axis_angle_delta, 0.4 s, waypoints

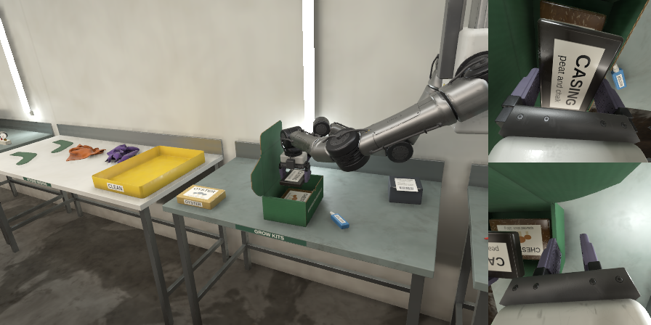R 586 -188 154, 45 4 -89, 5 -100 -2, 35. L 587 -18 150, -2 -8 -100, -99 12 1, 90. Base. Camera 300 1194 710, 36 -86 -36, -93 -35 -9

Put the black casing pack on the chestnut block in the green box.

right position: 0.0 0.0 0.0; rotation: 0.61 0.73 0.31 0.1
left position: 1.1 0.1 -0.4; rotation: 0.23 -0.74 0.63 0.8; gripper: 8.4
base: 0.0 0.0 0.0
